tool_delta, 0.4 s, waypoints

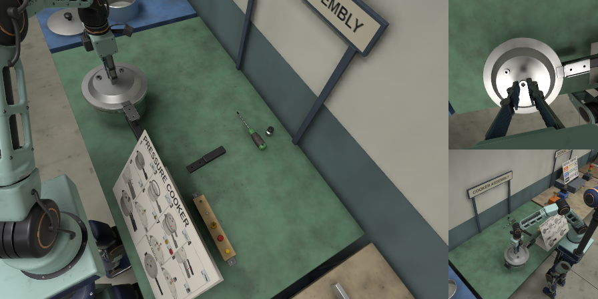R -303 722 680, -2 100 -2, 54 0 -84, 20. Base. Camera 1767, 9 86 50, 99 -10 0

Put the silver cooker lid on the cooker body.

R495492511500500500480 B500500500
